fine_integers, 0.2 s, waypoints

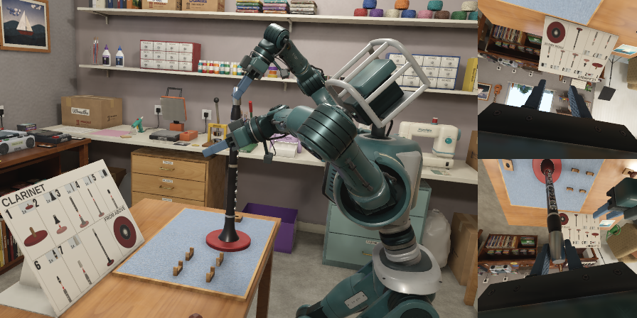R 451 6 498, 49 19 -85, -37 93 -1, 28. L 470 188 358, 88 1 -48, 0 100 1, 45. Base. Camera 166 1173 586, 22 -95 -23, -97 -24 6
45106,608,49842,-4974,25513,1250,2813,46982,18773,35820,11,20752,107,4458,0,0,0

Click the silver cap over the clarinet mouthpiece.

45058,589,49789,-4975,25513,1248,4410,46964,18776,35798,10,20751,108,4458,-5,-4,0
